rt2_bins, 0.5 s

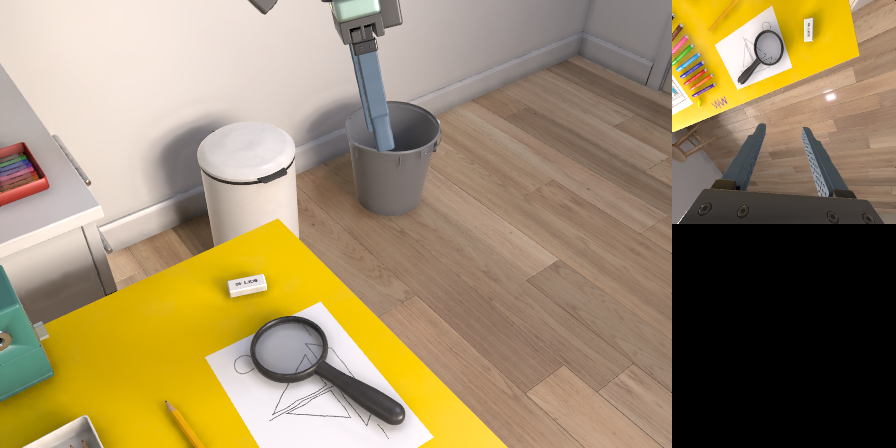R 409 194 950, 20 25 -95, -93 -25 -26, 52. Camera 972 244 1318, -74 -12 -66, -16 99 -1

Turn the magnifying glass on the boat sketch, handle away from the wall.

0 181 126 128 173 142 76 88
